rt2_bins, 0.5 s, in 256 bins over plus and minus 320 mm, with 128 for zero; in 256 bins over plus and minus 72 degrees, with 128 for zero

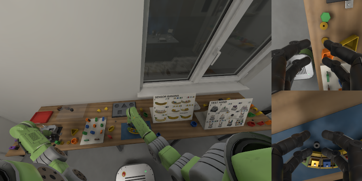R 486 -17 39, 5 -2 -100, -31 -95 0, 19, tips 18 -18 146, 18 17 145, -18 16 145, -18 -16 145. L 362 600 146, 0 0 -100, 99 -16 0, 22, tips 18 19 147, 18 -19 147, -18 -19 147, -18 19 147. Base. Camera 113 -5 917, 68 -7 -73, -10 -100 0

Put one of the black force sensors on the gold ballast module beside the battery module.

0 128 127 120 128 129 125 211 128 129 128 128 128 128 128 128 128 128 128 128 128 128 128 128 128 128 210 128 128 128 128 128 128 128 128 128 128 128 128 128 128 128
